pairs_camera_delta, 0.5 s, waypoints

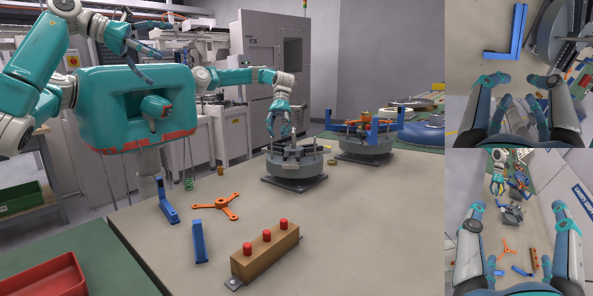R -163 -238 637, 89 31 33, 19 39 -90, 126, tips 0 -73 123, 72 0 123, 0 72 123, -72 0 123. L 207 -56 942, -15 97 -20, 43 -12 -89, 39, tips 0 26 123, 26 0 123, 0 -26 123, -26 0 123. Base. Camera 330, -9 -96 -27

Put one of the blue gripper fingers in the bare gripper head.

R: position x=+0 y=+0 z=+0 | L: position x=+43 y=+30 z=+14 rotation rx=-3.1 ry=-29.3 rz=+16.4 thumb thumb_x=+0 thumb_y=+0 thumb_z=+0 index index_x=+1 index_y=+0 index_z=+0 middle middle_x=+0 middle_y=+0 middle_z=+0 ring ring_x=+0 ring_y=+0 ring_z=+0
